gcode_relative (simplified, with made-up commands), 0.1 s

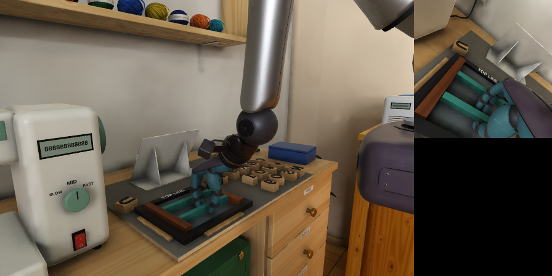R 450 134 790, 6 2 -100, 100 -6 6, 19, tips 14 28 124, 23 62 126, 6 62 125, -10 42 57, -22 41 51. Base. Camera 63 521 1062, 69 -70 -20, -72 -70 -1

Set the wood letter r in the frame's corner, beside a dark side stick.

G91 G1 X0.0 Y0.0 Z0.0 A0.0 B0.0 C0.0 S20.4
M100 (thumb) 0.9 1.4 0.0
M100 (index) -0.1 -1.0 -0.2
M100 (ring) 0.1 0.2 1.4
